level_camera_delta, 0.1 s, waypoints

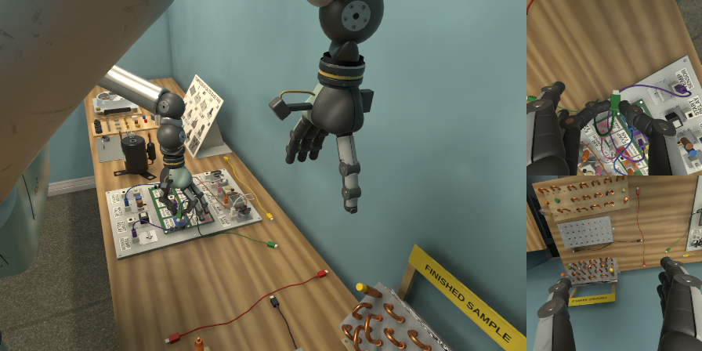R 109 285 468, 0 100 0, -38 0 93, 126, tips 0 -75 145, 23 74 147, 0 74 147, -23 74 147. L -220 659 840, 5 98 -17, -98 8 17, 8, tips 0 15 143, 23 -77 145, 0 -11 144, -23 -77 145. Base. Camera 807, 3 53 85, 100 -5 0

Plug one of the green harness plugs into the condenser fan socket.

R500500500500500500500 L506491551521517496492t500462472i500500500m500551452r500500500 B500500500
